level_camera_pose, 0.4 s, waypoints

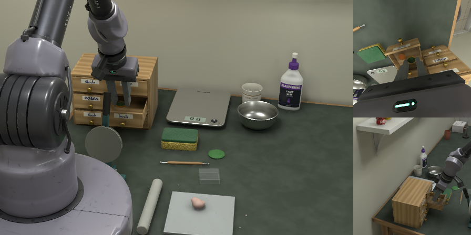R -139 735 1404, 6 94 34, -99 0 17, 25. Camera 1600, 1 49 87, 100 -1 0
R465684601506594534401500517025

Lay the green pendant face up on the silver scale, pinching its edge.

R476676596508593536403500523022
